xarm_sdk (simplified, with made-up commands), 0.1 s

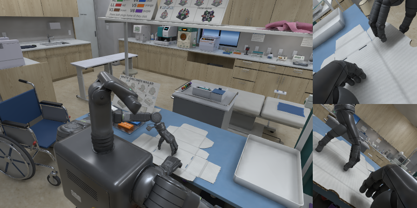R 385 -59 30, 51 0 -86, 86 1 51, 31, tips 14 21 125, 21 68 125, 4 67 125, -12 68 121, -28 70 109. L 498 44 17, -9 -2 -100, -5 100 -2, 80, tips 15 2 124, 21 -94 125, 5 -93 124, -13 -95 121, -28 -96 107. Base. Camera -287 -373 788, 75 48 -45, 56 -83 4
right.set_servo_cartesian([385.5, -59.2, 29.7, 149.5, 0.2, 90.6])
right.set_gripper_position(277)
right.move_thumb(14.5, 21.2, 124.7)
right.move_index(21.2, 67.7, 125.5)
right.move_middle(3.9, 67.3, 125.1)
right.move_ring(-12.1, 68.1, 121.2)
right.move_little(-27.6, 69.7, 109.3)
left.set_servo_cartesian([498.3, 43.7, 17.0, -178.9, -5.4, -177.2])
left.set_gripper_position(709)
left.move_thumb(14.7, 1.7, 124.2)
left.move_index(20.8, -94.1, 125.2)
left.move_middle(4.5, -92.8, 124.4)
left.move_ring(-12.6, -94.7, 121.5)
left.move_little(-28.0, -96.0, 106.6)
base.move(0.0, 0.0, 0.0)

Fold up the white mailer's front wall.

right.set_servo_cartesian([397.2, -58.6, 44.0, 159.0, 0.1, 90.5])
right.set_gripper_position(151)
right.move_thumb(15.4, 28.2, 124.6)
right.move_index(21.5, 68.0, 126.2)
right.move_middle(4.0, 67.1, 125.0)
right.move_little(-27.6, 69.7, 109.2)
left.set_servo_cartesian([496.4, 45.3, 5.8, -179.1, -6.2, -177.2])
left.move_thumb(15.6, 0.6, 124.5)
left.move_middle(3.6, -96.8, 125.4)
left.move_ring(-12.6, -94.9, 121.4)
left.move_little(-27.9, -96.1, 106.6)
base.move(0.1, -0.1, 0.0)
